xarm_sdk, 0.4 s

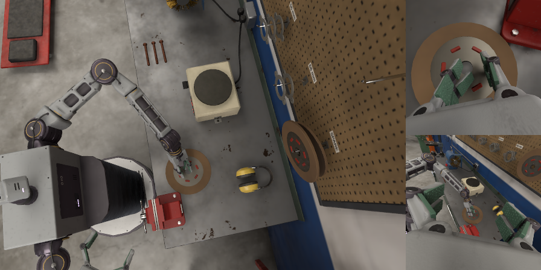R 348 -208 568, 53 75 -40, 79 -61 -9, 112. L 569 12 32, 12 -59 -80, -87 -46 20, 40. Camera 637 -126 1424, 4 21 -98, 98 -20 0
right.set_servo_cartesian([348.3, -208.0, 568.0, -167.9, -65.8, 41.5])
right.set_gripper_position(849)
left.set_servo_cartesian([568.9, 12.4, 32.4, 165.6, -34.6, -53.9])
left.set_gripper_position(304)

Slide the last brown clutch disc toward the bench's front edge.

right.set_servo_cartesian([348.3, -207.4, 568.0, -168.2, -65.8, 41.7])
left.set_servo_cartesian([505.6, 42.2, 29.9, 165.1, -34.1, -53.8])
left.set_gripper_position(289)
